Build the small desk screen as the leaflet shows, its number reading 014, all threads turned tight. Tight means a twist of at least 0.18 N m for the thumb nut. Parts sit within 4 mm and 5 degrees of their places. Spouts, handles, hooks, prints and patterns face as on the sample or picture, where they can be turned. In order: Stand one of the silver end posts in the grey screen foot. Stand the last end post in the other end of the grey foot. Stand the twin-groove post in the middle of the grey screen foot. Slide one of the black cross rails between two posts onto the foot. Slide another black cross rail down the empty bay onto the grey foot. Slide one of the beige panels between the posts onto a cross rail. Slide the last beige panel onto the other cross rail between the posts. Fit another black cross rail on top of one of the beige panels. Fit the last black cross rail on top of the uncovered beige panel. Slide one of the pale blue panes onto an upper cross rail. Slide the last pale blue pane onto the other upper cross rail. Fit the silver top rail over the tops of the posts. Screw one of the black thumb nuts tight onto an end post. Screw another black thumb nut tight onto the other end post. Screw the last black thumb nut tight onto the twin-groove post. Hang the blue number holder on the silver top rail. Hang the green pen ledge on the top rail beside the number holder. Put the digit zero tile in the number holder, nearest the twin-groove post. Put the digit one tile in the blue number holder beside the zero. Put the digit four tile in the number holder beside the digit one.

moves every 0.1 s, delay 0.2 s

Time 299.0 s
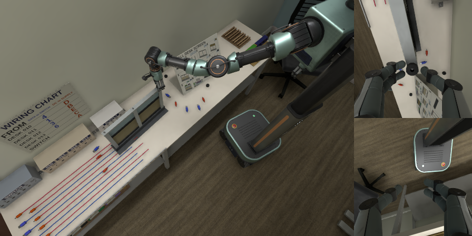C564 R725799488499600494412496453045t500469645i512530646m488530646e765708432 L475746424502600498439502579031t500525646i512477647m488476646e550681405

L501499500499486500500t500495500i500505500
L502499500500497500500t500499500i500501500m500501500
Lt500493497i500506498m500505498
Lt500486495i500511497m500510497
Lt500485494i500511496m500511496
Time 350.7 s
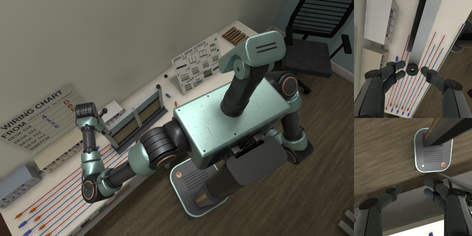C564 R591799373499600494412496453045t500469645i512530646m488530646e632708316 L407746350497600501592503460031t500525646i512476647m488477647e432699275

Lt500495500i500505500m500505500
Lt500494499i500504499m500504499
Lt500489496i500508497m500508497
Lt500494498i500504499m500506498
L501498500500501500500i500504499
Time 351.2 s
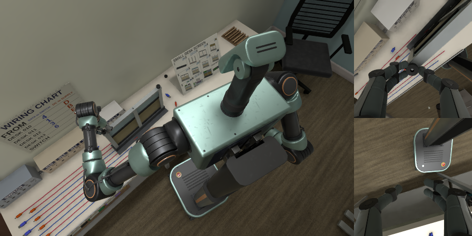C564 R591799373499600493412496453045t500469645i512530646m488530646e632708316 L407746350497600500600503496017t500517645i512483646m488483646e432700276

L500498499500517500500t500496499
L500499499500538500500i500503499m500504499
L501499499500550500500t500496499
L501498499500552500500m500503499
L501498499500552500500t500497499i500502500
L500499499500552500500
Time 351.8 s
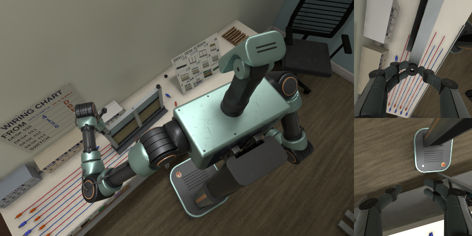C564 R591799373499600493412496453045t500469645i512530646m488530646e632708316 L406746350498600501588502453017t500518645i512484646m488483647e432699275

L500499500500553500500
L500499500501554500500i500502499m500502499
L500499500501553500500t500498499i500501499
L500499499500552501500
L500499500500553501500t500497499
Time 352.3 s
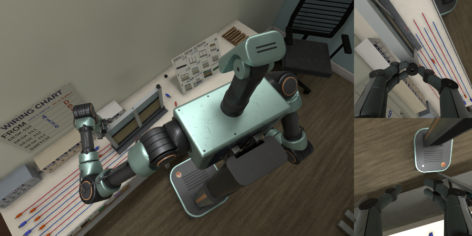C564 R591799373499600493412496453045t500469645i512530646m488530646e632708316 L406746350500600503504503400018t500518646i512483646m488483647e430697273

L500499500500554500500t500495498i500503499m500504499
L501498501500554500500t500494498i500505499m500505499
L501498501500552501500
L501499501500552501500t500494498
L501499501500553500500i500503499
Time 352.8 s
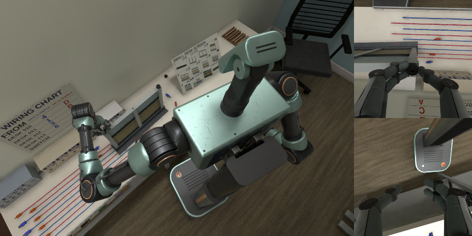C564 R591799373499600494412496453045t500469645i512530646m488530646e632708316 L406746350503600502421503439017t500518645i512484646m488483647e430698274

L501499501500553500500t500495498m500504499
L501499501500553500500t500496499m500503499
L501499501500554501500i500503499
L501499500500554501500
L502499500500554500500m500501500
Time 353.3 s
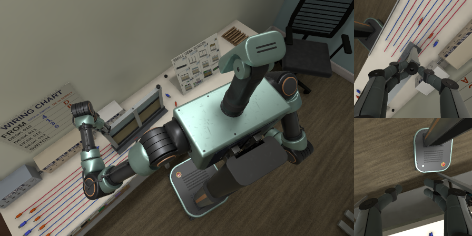C564 R591799373499600493412496453045t500469645i512530646m488530646e632708316 L406746351503600500404503529018t500518645i512482647m488484647e432700277

L502499500500551500500t500497499
L501499500500537500500t500499500i500502500
L500499499500518501500t500501500i500499500m500499500
L500499499500506500500t500502500i500498500m500498500
Lt500503500i500497500m500497500
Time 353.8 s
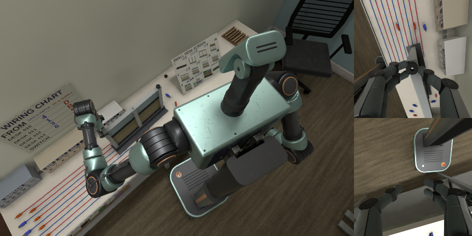C564 R591799373499600493412496453045t500469645i512530646m488530646e632708316 L406746351502600498452503588018t500518646i512482647m488485647e433702279

L501499500500500500500t500504500i500496500m500496500
L501499500t500505500m500494500
hold
hold
L501499499500496500500m500498500
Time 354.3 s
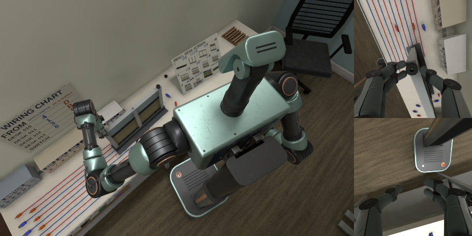C564 R591799373499600493412496453045t500469645i512530646m488530646e632708316 L406746351501600498457503590027t500523646i512478647m488480647e433702279

L500499499500478500500
L500499499500457500500
L500499499500446500500
L500499498500445500500
L501499498500444500500
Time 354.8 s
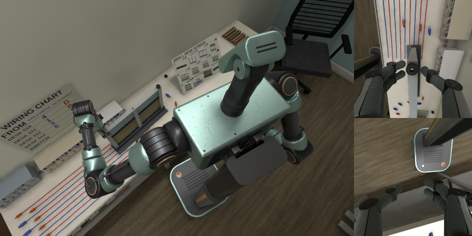C564 R591799373499600493412496453045t500469645i512530646m488530646e632708316 L406746351502600498425503566031t500525646i512477647m488476647e432702279

L502499498500443500500
L502499499500444500500
L501499499500443500500
L502499499500443500500
L502499499500443500500
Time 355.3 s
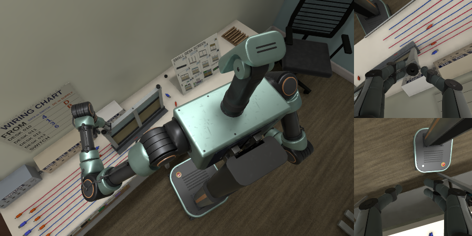C564 R591799373499600493412496453045t500469645i512530646m488530646e632708316 L406746350503600501404503472031t500525646i512477647m488476647e431699276

L502499499500444500500
L502499500500443500500
L502499500500444500500
L502499500500445500500
L502499501500444500500
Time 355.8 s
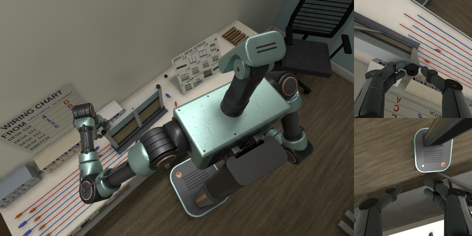C564 R591799373499600494412496453045t500469645i512530646m488530646e632708316 L406746350501600503474503404031t500525646i512477647m488476647e430697273

L502500501501444500500
L502499501501444500500
L502499500500443500500
L501499501500444500500
L501499501500447500500t500495500i500505500m500505500
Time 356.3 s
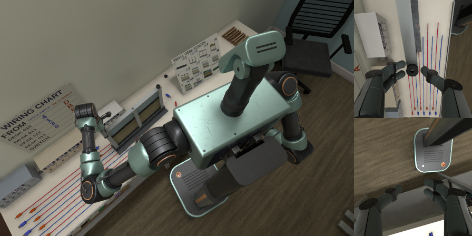C564 R591799373499600493412496453045t500469645i512530646m488530646e632708316 L407747350498600502568503426031t500525646i512477647m488476647e431698273

L501499501500464500500i500506500
L501499501500484500500t500494500i500506500m500505500
Lt500497499i500503499m500503499
Lt500490496i500508497m500508497
L501499499t500488496i500509497m500510497
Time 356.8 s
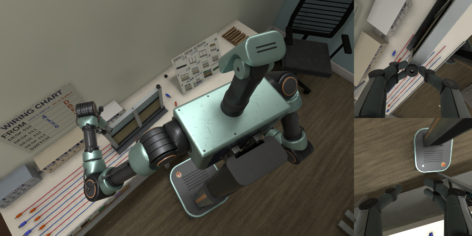C564 R591799373499600493412496453045t500469645i512530646m488530646e632708316 L407747351497600501598503481021t500520646i512482647m488481647e432701276

Lt500489496
L501499499500503500500i500506498
L501499499500518500500t500493498i500503499m500506498
L501500499500532500500t500491497i500505498m500508497
L500500499500527500500t500484493i500510496m500514495
L501499499500513500500t500476488i500518493m500520492
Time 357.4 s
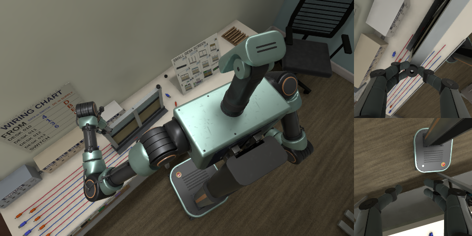C564 R591799373499600493412496453045t500469645i512530646m488530646e632708316 L407747351498600501596503471016t500517645i512486646m488482646e432700275

L501499500t500473486i500521491m500521491
Lt500471483i500523489m500523489
Lm500523490
hold
L501499500500504500500t500472484
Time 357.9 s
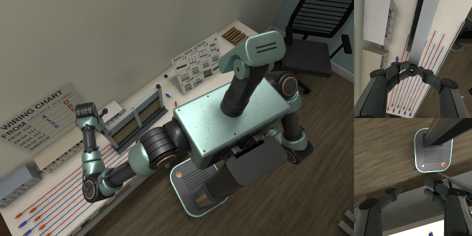C564 R591799373499600493412496453045t500469645i512530646m488530646e632708316 L407747350498600501586503448013t500515644i512486645m488484646e432700275

L501499500500522500500
L501499499500540500500
L501499499500549500500
L501499499500549500500
L501499500500531500500
